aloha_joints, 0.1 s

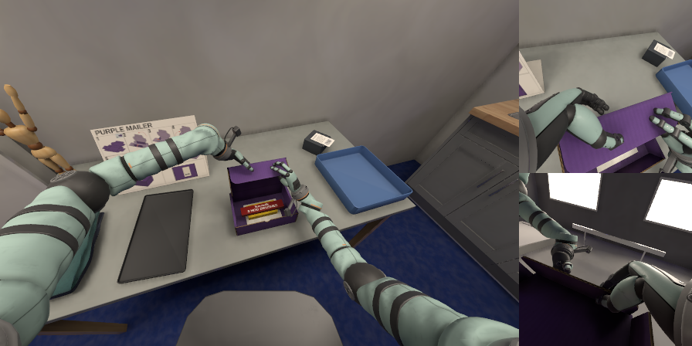R joints 27 5 -10 54 -43 76 17, 543 -51 219, 65 76 6, -6 -2 100, 0, tips 11 33 104, 18 43 105, 2 47 105. L joints 65 41 -61 84 94 -66 107, 544 37 224, -25 -73 -63, -81 -20 55, 48, tips 13 -12 105, 18 -72 106, 4 -73 105. Torso joints 326. Base. Head 0 45. Camera 98 1 685, 67 0 -74, 0 -100 0
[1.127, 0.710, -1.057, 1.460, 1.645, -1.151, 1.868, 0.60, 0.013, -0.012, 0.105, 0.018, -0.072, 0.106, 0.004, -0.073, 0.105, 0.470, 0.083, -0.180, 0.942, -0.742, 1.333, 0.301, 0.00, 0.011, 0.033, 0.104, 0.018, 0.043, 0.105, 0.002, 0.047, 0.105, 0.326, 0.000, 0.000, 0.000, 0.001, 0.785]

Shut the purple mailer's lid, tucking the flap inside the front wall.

[1.107, 0.701, -1.062, 1.456, 1.618, -1.131, 1.862, 0.72, 0.013, -0.004, 0.105, 0.018, -0.075, 0.106, 0.004, -0.074, 0.105, 0.469, 0.084, -0.181, 0.934, -0.744, 1.326, 0.303, 0.00, 0.012, 0.032, 0.104, 0.018, 0.044, 0.105, 0.008, 0.046, 0.104, 0.326, 0.000, 0.000, 0.000, -0.001, 0.787]
